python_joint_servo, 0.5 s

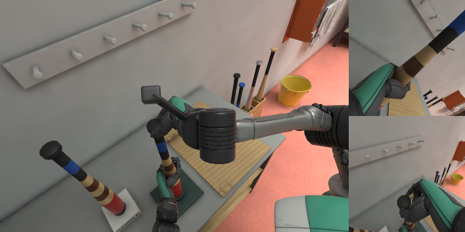R joints 158 7 -89 70 -94 98 -54, 535 60 490, 53 42 -74, 62 -79 0, 22, tips 15 22 124, 15 74 125, 6 44 66, -10 40 59, -21 40 53. L joints 55 51 -40 129 33 -33 120, 545 15 220, 20 -97 -11, -98 -20 -1, 0, tips 18 -52 118, 22 -61 122, 5 -42 108, -12 -88 122, -39 -108 100. Torso joints 143. Base. Camera 265 175 839, 57 -35 -75, -63 -77 -11
right.servo_j([2.760, 0.117, -1.548, 1.222, -1.645, 1.717, -0.948])
right.gripper.move(0.022)
right.move_thumb(0.015, 0.022, 0.124)
right.move_index(0.015, 0.074, 0.125)
right.move_middle(0.006, 0.044, 0.066)
right.move_ring(-0.010, 0.040, 0.059)
right.move_little(-0.021, 0.040, 0.053)
left.servo_j([0.957, 0.898, -0.700, 2.252, 0.578, -0.576, 2.092])
left.gripper.move(0.000)
left.move_thumb(0.018, -0.052, 0.118)
left.move_index(0.022, -0.061, 0.122)
left.move_middle(0.005, -0.042, 0.108)
left.move_ring(-0.012, -0.088, 0.122)
left.move_little(-0.039, -0.108, 0.100)
torso.move(0.143)
base.move(0.000, 0.000, 0.000)

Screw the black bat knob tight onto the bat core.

right.servo_j([2.798, -0.101, -1.632, 0.971, -1.657, 1.910, -0.806])
right.gripper.move(0.007)
right.move_thumb(0.017, 0.045, 0.118)
right.move_index(0.017, 0.054, 0.120)
right.move_middle(0.006, 0.045, 0.063)
right.move_ring(-0.010, 0.041, 0.057)
right.move_little(-0.022, 0.042, 0.051)
left.servo_j([0.941, 0.897, -0.690, 2.257, 0.563, -0.576, 2.108])
left.move_thumb(0.019, -0.071, 0.108)
left.move_index(0.021, -0.048, 0.117)
left.move_middle(0.005, -0.037, 0.106)
left.move_ring(-0.012, -0.087, 0.122)
